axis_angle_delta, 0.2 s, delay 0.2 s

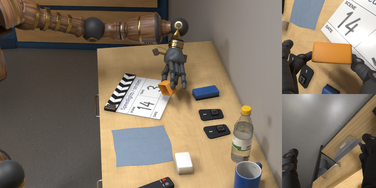R 699 -236 94, 0 0 -100, 0 100 0, 126, tips 0 -75 145, 23 74 147, 0 74 147, -23 74 147. L 560 592 83, 24 -59 -78, -79 35 -51, 67, tips 0 49 145, 23 -78 145, 0 -36 147, -23 -89 140. Camera 1464 -640 1122, -53 62 -58, 77 64 -2

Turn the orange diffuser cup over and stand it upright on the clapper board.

right position: 0.0 0.0 0.0; rotation: -0.35 -0.89 -0.29 0.1
left position: -4.8 2.4 -0.7; rotation: -0.22 0.74 0.63 17.6; gripper: 5.3; thumb: 0.0 -0.8 0.0; index: 0.0 0.0 0.0; middle: 0.0 1.1 -0.1; ring: 0.0 -0.1 0.0
